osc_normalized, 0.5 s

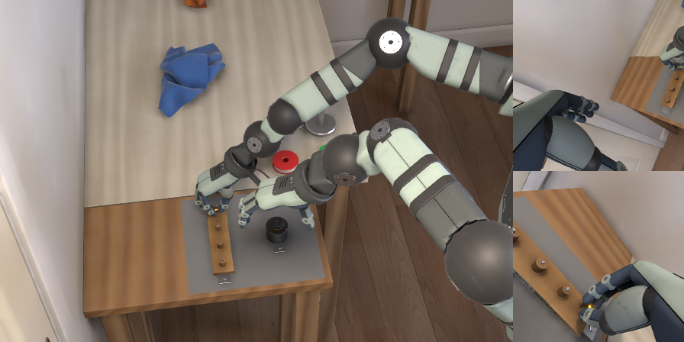R 655 -76 34, 1 0 -100, 93 37 1, 5, tips 13 29 104, 20 45 105, 6 49 105, -8 35 51. L 478 129 319, 0 0 -100, -100 0 0, 81, tips 13 10 103, 18 -89 104, 3 -89 105, -11 -90 102. Base. Camera 309 871 1327, 17 -63 -76, -97 -24 -2

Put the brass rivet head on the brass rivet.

[-0.005, 0.001, 0.027, 0.000, 0.000, 0.000, 1.00, 0.000, 0.000, 0.000, 0.000, 0.000, 0.000, 0.000, 0.000, 0.000, 0.000, 0.003, -0.008, 0.000, 0.000, 0.000, 0.000, 0.000, 0.000, -1.00, 0.000, 0.000, 0.000, 0.000, 0.000, 0.000, 0.000, 0.000, 0.000, 0.000, 0.000, 0.000, 0.000, 0.000, 0.000]
